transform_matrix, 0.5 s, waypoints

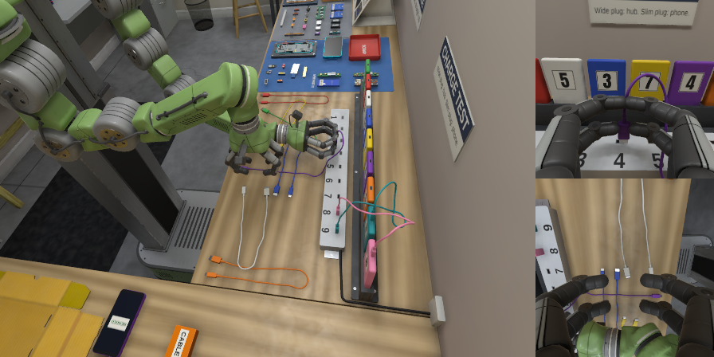R 519 -171 157, 0 0 -100, -100 0 0, 36, tips 18 -26 131, 18 26 130, -18 26 130, -18 -26 130. L 717 4 96, 100 -1 -7, -1 -100 0, 0, tips 18 6 130, 18 -5 129, -18 -14 130, -18 13 130. Base. Camera 714 -647 756, -21 58 -78, 98 17 -14
right matrix: 0.000 -1.000 0.003 0.519 -1.000 0.000 -0.001 -0.171 0.001 -0.003 -1.000 0.157; gripper: 0.036; thumb: 0.018 -0.026 0.131; index: 0.018 0.026 0.130; middle: -0.018 0.026 0.130; ring: -0.018 -0.026 0.130
left matrix: 0.070 -0.010 0.997 0.717 -0.005 -1.000 -0.009 0.004 0.998 -0.004 -0.070 0.096; gripper: 0.000; thumb: 0.018 0.006 0.130; index: 0.018 -0.005 0.129; middle: -0.018 -0.014 0.130; ring: -0.018 0.013 0.130
base: 0.000 0.000 0.000

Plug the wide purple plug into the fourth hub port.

right matrix: 0.009 -1.000 0.007 0.519 -1.000 -0.009 -0.001 -0.171 0.001 -0.007 -1.000 0.158; index: 0.018 0.026 0.131; middle: -0.018 0.026 0.131; ring: -0.018 -0.026 0.131
left matrix: 0.065 -0.011 0.998 0.731 -0.004 -1.000 -0.011 0.005 0.998 -0.003 -0.065 0.088; thumb: 0.019 -0.015 0.111; index: 0.018 0.024 0.102; middle: -0.018 0.018 0.104; ring: -0.018 -0.018 0.104
base: 0.000 0.001 0.000
